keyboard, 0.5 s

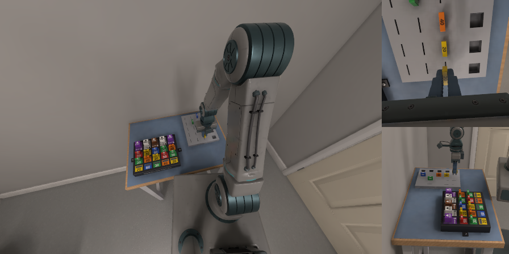R 82 650 416, 0 100 1, 97 0 24, 8. Camera 709, 0 81 59, 100 0 0

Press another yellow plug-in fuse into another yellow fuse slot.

> a91 r45 s47 q22 x8
